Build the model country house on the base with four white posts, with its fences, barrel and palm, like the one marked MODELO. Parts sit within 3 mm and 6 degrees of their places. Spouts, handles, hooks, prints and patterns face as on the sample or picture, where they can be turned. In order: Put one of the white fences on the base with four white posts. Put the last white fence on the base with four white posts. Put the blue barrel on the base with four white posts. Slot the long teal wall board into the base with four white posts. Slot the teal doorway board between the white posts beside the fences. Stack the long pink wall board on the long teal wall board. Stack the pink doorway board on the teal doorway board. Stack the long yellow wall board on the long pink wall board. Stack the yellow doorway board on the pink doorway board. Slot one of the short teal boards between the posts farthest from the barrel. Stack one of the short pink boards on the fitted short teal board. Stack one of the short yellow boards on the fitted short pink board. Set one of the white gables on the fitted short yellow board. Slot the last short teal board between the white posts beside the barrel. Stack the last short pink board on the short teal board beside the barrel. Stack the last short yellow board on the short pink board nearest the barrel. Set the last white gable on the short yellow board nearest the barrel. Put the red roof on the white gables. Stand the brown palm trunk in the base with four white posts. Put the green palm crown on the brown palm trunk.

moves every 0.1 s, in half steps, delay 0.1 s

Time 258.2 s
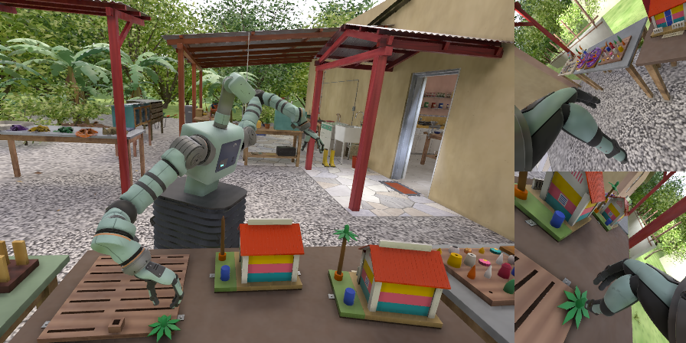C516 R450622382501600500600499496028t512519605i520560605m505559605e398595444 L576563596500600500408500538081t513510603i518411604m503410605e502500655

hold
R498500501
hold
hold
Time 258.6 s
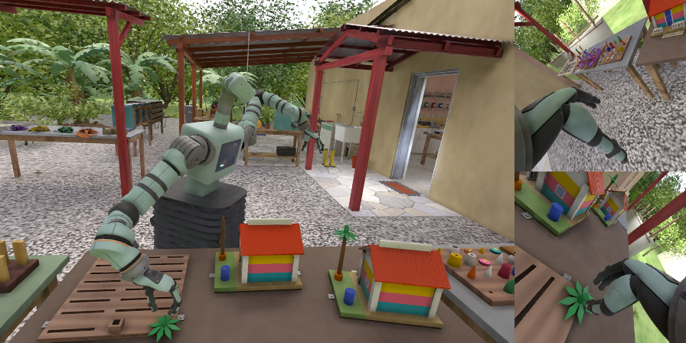C516 R450624382501600500600499495028t512519605i520560605m505559605e398596444 L576563596500600500408500538081t513510603i518411604m503410605e502500655

R500510500
R500528500t500503500i500498500m500499500
R498534501t500506500i500494500m500495500
R498532501t500506500
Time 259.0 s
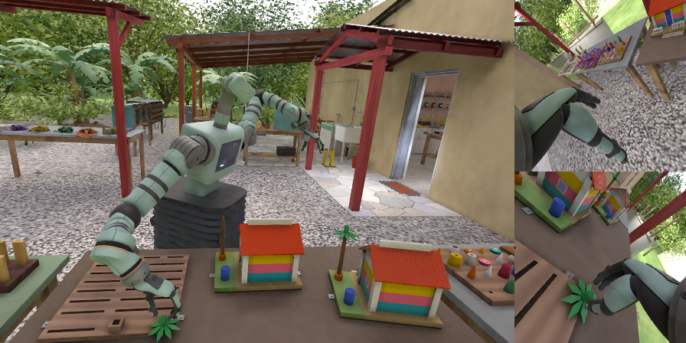C516 R450628381501600500600499495026t513520605i520559605m505559605e399598445 L576563596500600500408500538081t513510603i518411604m503410605e502500655

R500520500t500505500i500494500m500495500
R498508501t500505500i500494500m500495500
Rt500505500i500494500m500495500
Rt500505500i500494500m500495500
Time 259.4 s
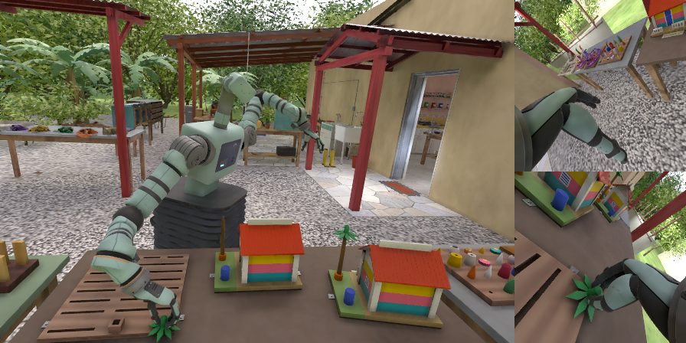C516 R450633381501600500600499495012t513527605i520551606m505552605e401600446 L576563596500600500408500538081t513510603i518411604m503410605e502500655

Rt500501500i500499500m500495500
Ri499499499m500495500
Rm500495500
Rt501505498i499496499m500500499
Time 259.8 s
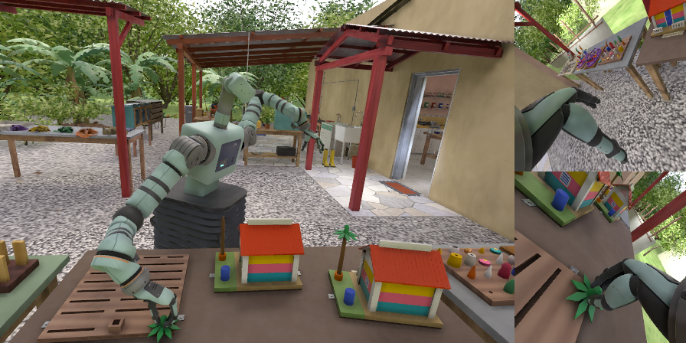C516 R450632381501600500600499495009t512527605i520550606m505547606e401600446 L576563596500600500408500538081t513510603i518411604m503410605e502500655

Rt501510497i499494499m500499498
Rt501514496i499493498m500498498
R501494502t501510497i499494498
R501490502
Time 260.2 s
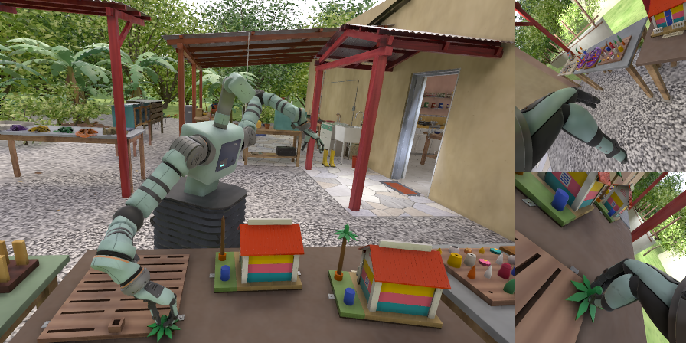C516 R450632381501600500600499495006t512529605i520549606m505548605e401600446 L576563596500600500408500538081t513510603i518411604m503410605e502500655

R500480504498494501500
R501468511498486501500
R507452528500478500500
R517438550502472499500e480476494
